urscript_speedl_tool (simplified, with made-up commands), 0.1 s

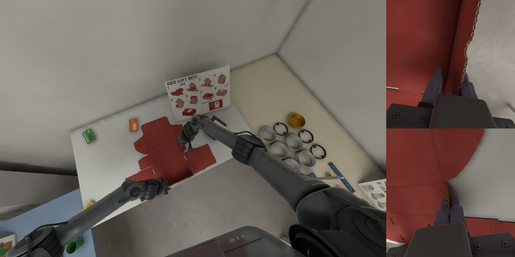R -72 927 252, -29 95 -12, 87 31 38, 6. L -154 917 -5, 23 97 8, 40 -2 -92, 30. Base. Camera 966, 0 93 36, 100 0 0

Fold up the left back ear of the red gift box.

right: speedl(in_tool([-0.001, 0.003, -0.001, 0.00, 0.03, -0.03]), a=5)
right: rq_move(254)
left: speedl(in_tool([-0.002, -0.007, -0.202, 0.01, 0.00, -0.04]), a=5)
left: rq_move(165)
set_base([0.000, 0.000, 0.00])
